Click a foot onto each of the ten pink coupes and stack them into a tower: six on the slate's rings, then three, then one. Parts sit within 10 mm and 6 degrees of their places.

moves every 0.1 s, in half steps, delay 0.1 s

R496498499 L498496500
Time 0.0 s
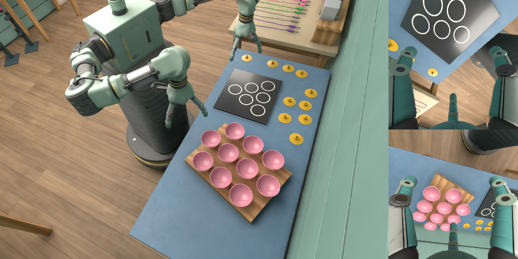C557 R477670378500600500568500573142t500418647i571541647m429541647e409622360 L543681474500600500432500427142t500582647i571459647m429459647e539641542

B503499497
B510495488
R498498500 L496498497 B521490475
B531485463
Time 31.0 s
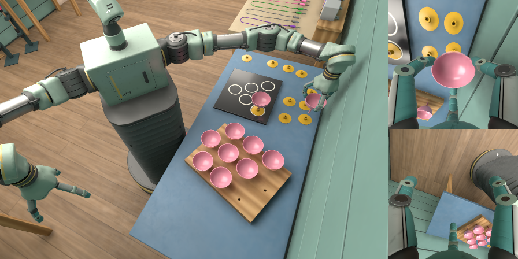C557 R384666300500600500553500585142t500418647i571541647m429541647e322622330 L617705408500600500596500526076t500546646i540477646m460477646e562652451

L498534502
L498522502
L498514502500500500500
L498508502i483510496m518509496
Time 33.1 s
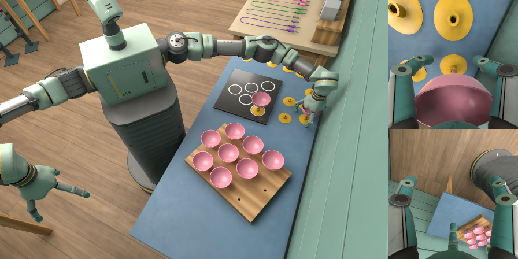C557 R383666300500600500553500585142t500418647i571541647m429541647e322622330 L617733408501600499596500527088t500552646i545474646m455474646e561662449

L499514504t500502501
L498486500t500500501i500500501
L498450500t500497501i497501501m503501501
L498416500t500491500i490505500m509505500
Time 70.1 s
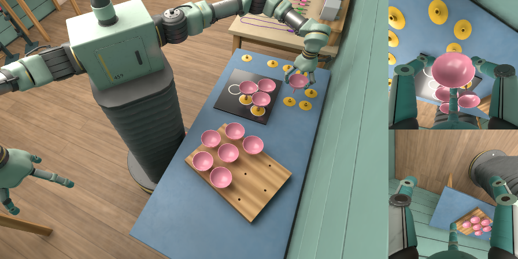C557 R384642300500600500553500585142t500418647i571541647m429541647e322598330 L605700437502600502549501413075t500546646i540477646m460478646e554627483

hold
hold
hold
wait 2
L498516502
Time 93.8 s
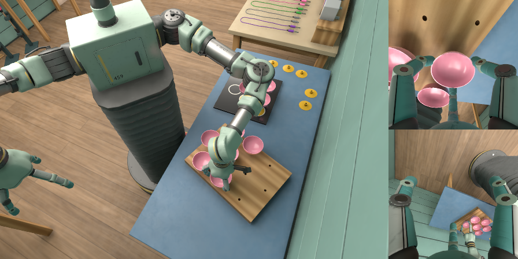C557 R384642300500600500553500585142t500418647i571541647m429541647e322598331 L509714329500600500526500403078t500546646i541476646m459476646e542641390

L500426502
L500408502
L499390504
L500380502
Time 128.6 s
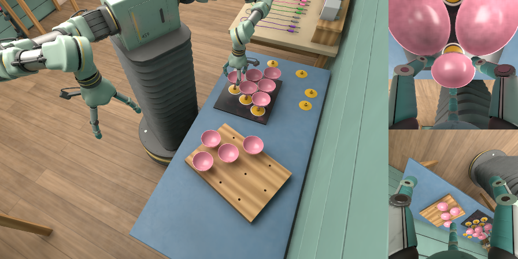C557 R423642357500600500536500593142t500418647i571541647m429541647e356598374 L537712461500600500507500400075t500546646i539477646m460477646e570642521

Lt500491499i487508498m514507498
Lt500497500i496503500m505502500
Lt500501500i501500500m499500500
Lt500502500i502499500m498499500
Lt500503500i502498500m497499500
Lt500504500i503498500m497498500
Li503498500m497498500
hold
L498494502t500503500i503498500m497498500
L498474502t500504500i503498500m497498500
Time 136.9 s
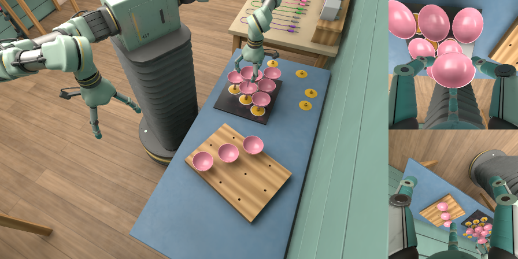C557 R423642357500600500536500593142t500418647i571541647m429541647e356599375 L551686444500600500514500401076t500546646i540477646m460477646e572627512

L580496618
L580498618
L580498618
L580498616i484511497m518509497
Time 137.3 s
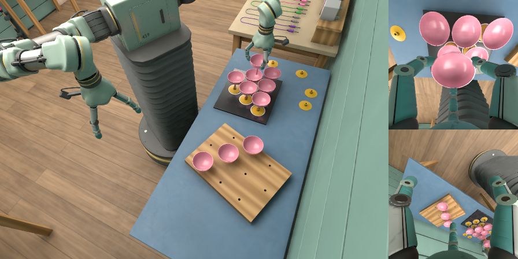C557 R423642357500600500536500593142t500418647i571541647m429541647e356599375 L565686463500600500513500401076t500546646i540477646m460477646e570626534

L580496616
L580496616
L580496618
L580496618
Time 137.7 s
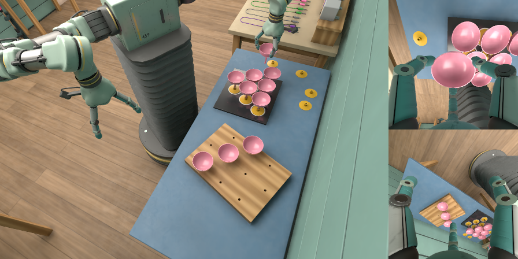C557 R423642357500600500536500593142t500418647i571541647m429541647e356599375 L577685480500600500513500401076t500546646i541478646m461477646e566627548

L578498618
L576504616
L570526606
L561548590
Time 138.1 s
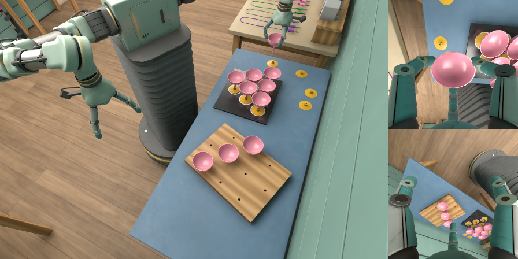C557 R423642357500600500536500593142t500418647i571541647m429541647e357599375 L592686501500600499514499401076t500546646i541478646m461477646e558627564

L541564562
L522562535
L508544514i482509496m516510496
hold
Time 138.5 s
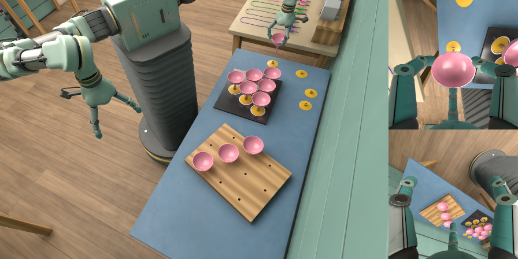C557 R423642357500600500536500593142t500418647i571541647m429541647e357599375 L597697509500600500514500401076t500546646i541477646m461477646e557628566

hold
hold
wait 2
L498496502500498500500
hold
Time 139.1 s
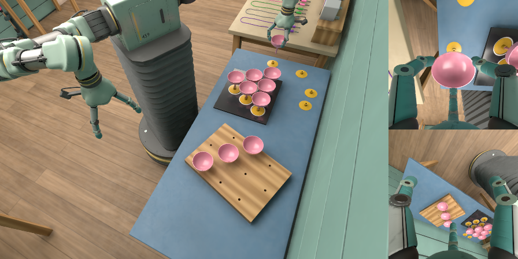C557 R423642357500600500536500593142t500418647i571541647m429541647e357599375 L597698509500600500514500401076t500546646i540477646m460477646e557628566

hold
hold
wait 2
L496522499502500498500
L496546497
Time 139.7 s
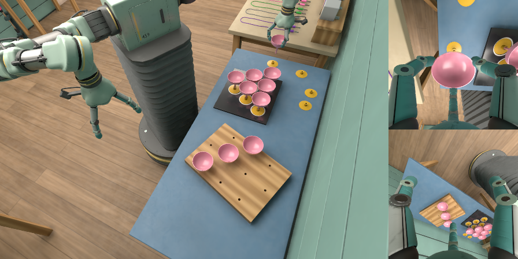C557 R423642357500600500536500593142t500418647i571541647m429541647e357599375 L597698509500600500514500401076t500546646i540477646m460477646e557628566

L494566497
L496566497
L496554499
L498536502500500500500
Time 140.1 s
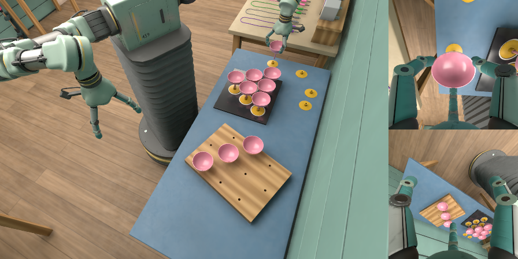C557 R423642357500600500536500593142t500418647i571541647m429541647e357599375 L597709509500600501514501401076t500546646i540477646m460477646e558629564

L498522502
L498514502
hold
L498504500
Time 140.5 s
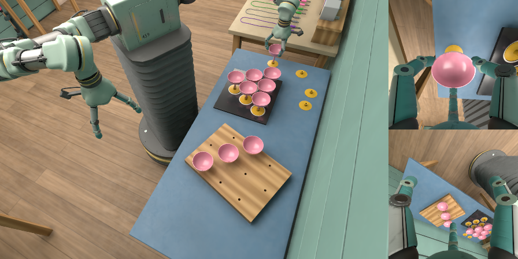C557 R423642357500600500536500593142t500418647i571541647m429541647e357599375 L597713509500600501514501401076t500546646i540477646m460477646e559629563

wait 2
L498496502
hold
Li484510497m517509497
hold
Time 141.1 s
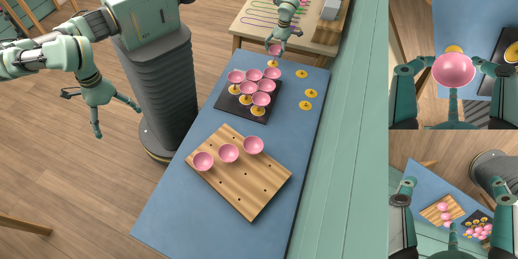C557 R423642357500600500536500593142t500418647i571541647m429541647e357599375 L597713509500600501514501401076t500546646i540477646m460477646e559629562

L496496499
hold
L496496497
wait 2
L498502502
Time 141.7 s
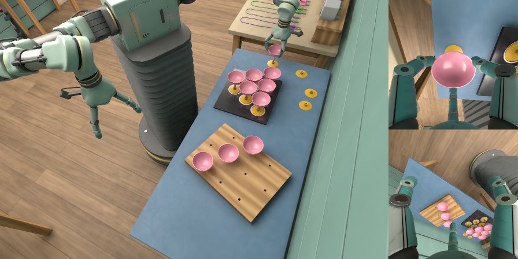C557 R423642357500600500536500593142t500418647i571541647m429541647e357599375 L597713508500600501514501401076t500546646i540477646m460477646e559629562

L498508502t500490499i487508498m513507498
L498510502t500497500i496503500m504502500
L498512502t500501500i501500500m499500500
L498526500t500502500i502499500m498499500
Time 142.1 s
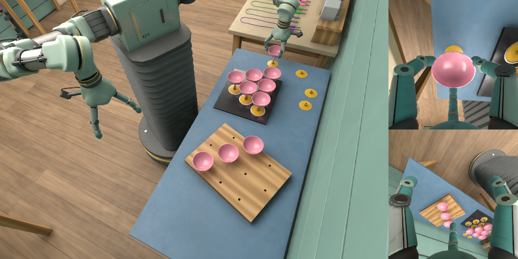C557 R423642357500600500536500593142t500418647i571541647m429541647e357599375 L597714509500600501514501401077t500547646i541477646m460477646e559629562

L500550502498502500500t500503500i502498500m498499500
L500574502t500502500
L500586502e521514463
L498578502
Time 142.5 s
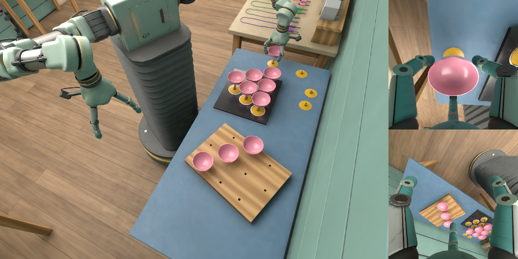C557 R423642357500600500536500593142t500418647i571541647m429541647e357599375 L597723509500600501514501401082t500550646i543475646m458476646e561631558

L497564504
L497548506
L497538508t500504500i504498500m496498500
L496536509t500505500i505497500m495497500
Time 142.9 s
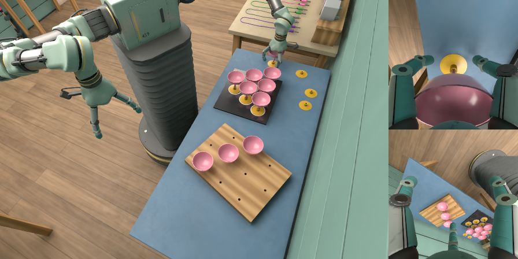C557 R423642357500600500536500593142t500418647i571541647m429541647e356598374 L597732508501600500514500401085t500551646i544475646m456475646e563633555

Lt500504500
L497512506t500502501
L498484502t500500501
L498448502t500497501i497501501m502501501
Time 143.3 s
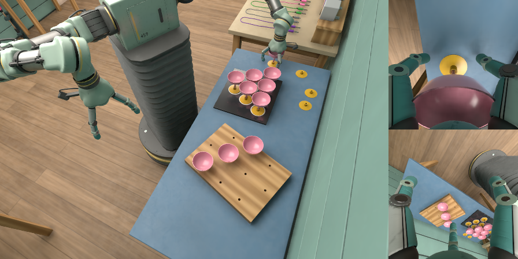C557 R422642356500600500536500593142t500418647i571541647m429541647e357598374 L597733508501600500514500401099t500558646i550471646m451471646e563633555

L498414502t500491500i491505501m509505501
L498394502i491505500m509505500
L494400501t500493500i492505500m508505500
L494430501t500504500i504498500m496498500
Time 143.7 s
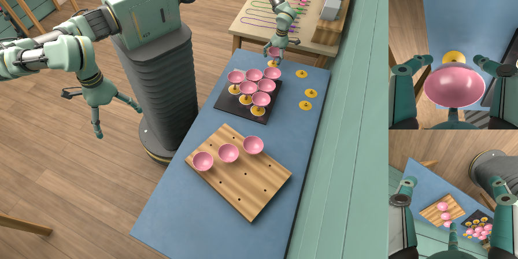C557 R424642357500600500536500593142t500418647i571541647m429541647e356598374 L598721509500600500514500401081t500549647i542476647m458476647e560629561

hold
hold
Lt500495500i496502500m504502500
Lt500491500i495503500m504502500
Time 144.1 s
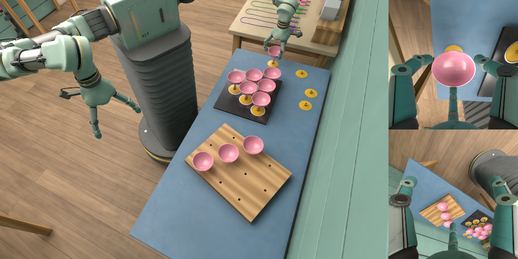C557 R423642357500600500536500593142t500418647i571541647m429541647e356598374 L597715509500600500514500401091t500554647i546473647m454474647e559629562

Lt500495500m504502500
Lt500495500i496503500m504503500
Li496503500
L498496500t500498500i497501500m502501500
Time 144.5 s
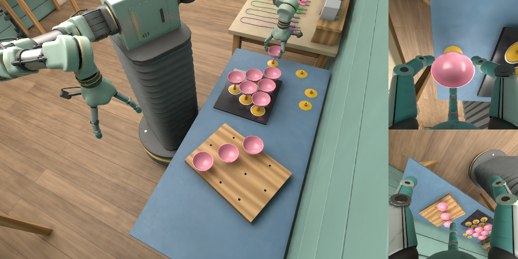C557 R423642357500600500536500593142t500418647i571541647m429541647e356598374 L597715509500600500514500401079t500546647i542476647m458476647e559629562

Lt500493499i491505499m509505499
Lt500487498i484509497m516509497
L498492500t500486497i482511496m518510496
L498472502i483510496
L498444500
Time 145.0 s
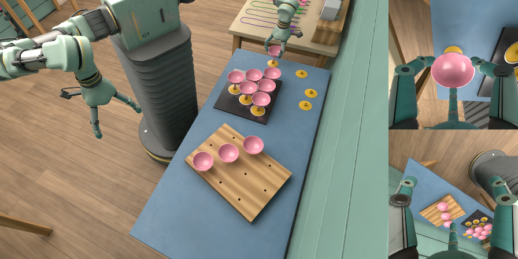C557 R423642357500600500536500593142t500418647i571541647m429541647e356598374 L597714508500600500514500401075t500544646i540477647m460477647e559629562

L494408497
L488380490
L474368475
L457372458
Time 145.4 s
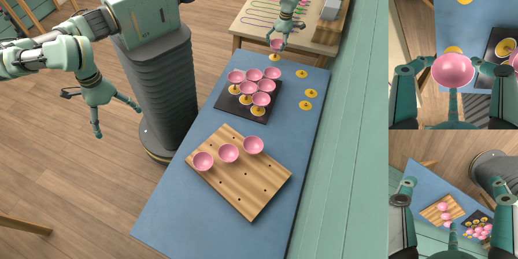C557 R423642357500600500536500593142t500418647i571541647m429541647e356598374 L596697507500600500514500401075t500544646i540477647m460477647e557627565

L437394434
L422420415
L410448402
L403466397
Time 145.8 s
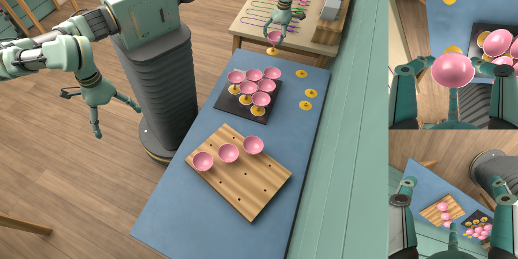C557 R423642357500600500536500593142t500418647i571541647m429541647e356598374 L585683495500600500514500401075t500544646i540477647m460477647e560626561

Re504500499 L401478395e539496422
L399482394e541492410
L399484394
L399484394
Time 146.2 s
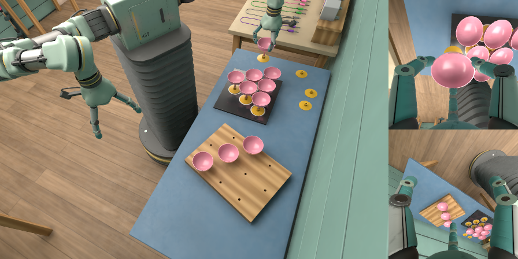C557 R423642357500600500536500593142t500418647i571541647m429541647e356598374 L569680477501600501514500401075t500544646i540477647m460477647e566625547

L399484394
L403484397
L418486414498500502500
L437490434
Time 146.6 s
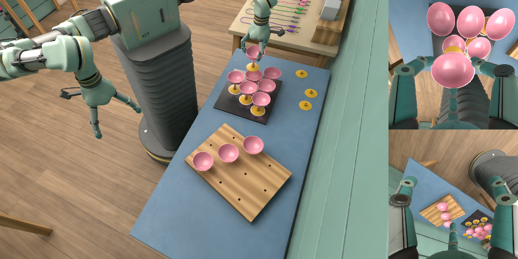C557 R423642357500600500536500593142t500418647i571541647m429541647e356598374 L555678462501600501514501401075t500544646i540477647m460477647e570624532

L460492462
L479494482
hold
L498498500
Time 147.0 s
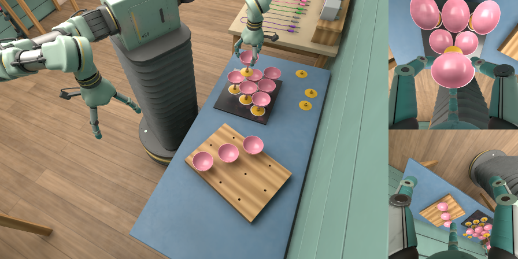C557 R423642357500600500536500593142t500418647i571541647m429541647e356598374 L548677455500600500514500401075t500544646i540477647m460477647e572624521

hold
hold
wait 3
L499498504
hold
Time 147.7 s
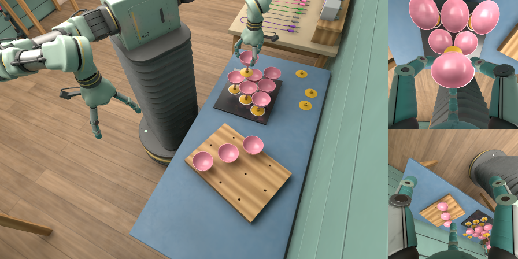C557 R423642357500600500536500593142t500418647i571541647m429541647e356598374 L548677455500600500514500401075t500544646i540477647m460477647e572625521

hold
hold
L500520502
L500542502502500500500
L500560502
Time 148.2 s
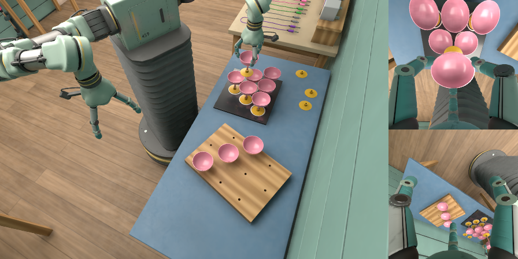C557 R423642357500600500536500593142t500418647i571541647m429541647e356598374 L548678455500600500514500401075t500544646i540477647m460477647e572626521

L498560502
L498544502
L498528502
hold
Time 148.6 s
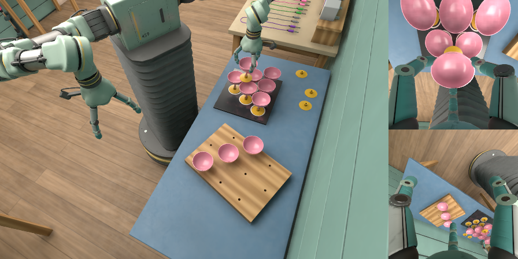C557 R423642357500600500536500593142t500418647i571541647m429541647e356598374 L548688455500600501514501401075t500544646i540477647m460477647e572630521

hold
hold
hold
Lt500491499i487508498m513507498
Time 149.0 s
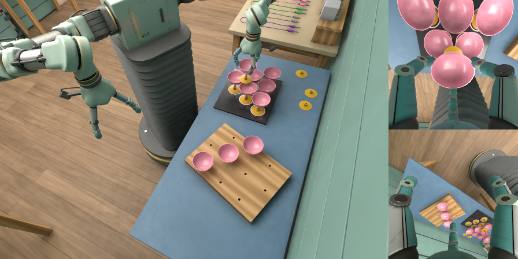C557 R423642357500600500536500593142t500418647i571541647m429541647e356598374 L548689455500600501514501401078t500546647i541476647m459476647e572630521

Lt500497500i496503500m505502500
Lt500501500i501500500m499500500
Lt500502500i502499500m498499500
L500500502t500503500i502498500m497499500
Lt500504500i503498500m497498500
Lt500506500i504498500m496498500
Lm498498500
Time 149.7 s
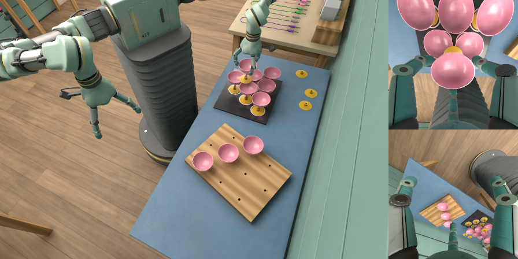C557 R423642357500600500536500593142t500418647i571541647m429541647e356598374 L548689455500600501514501401086t500550647i544474647m455474647e572630521

Lm499499500
hold
L498494502
L498474502
L498452502
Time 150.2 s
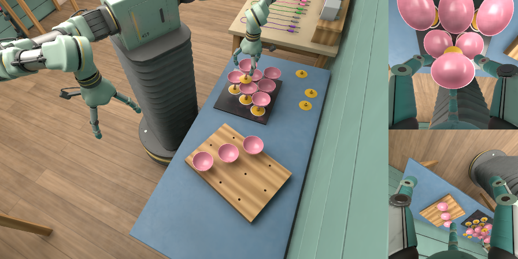C557 R423642357500600500536500593142t500418647i571541647m429541647e356598374 L548688455500600501514501401089t500553647i546474647m455473647e572630521

L500436502
L498436502
L498452502
hold
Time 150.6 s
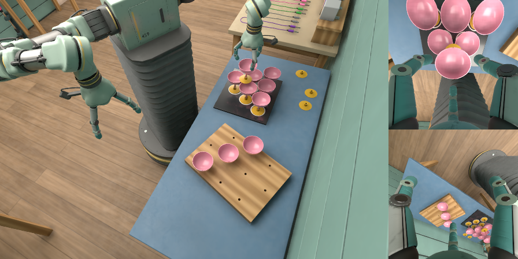C557 R423642357500600500536500593142t500418647i571541647m429541647e356598374 L548679455500600501514501401089t500553647i546474647m455473647e572625521

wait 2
L500498502
hold
B501501496
B503503484
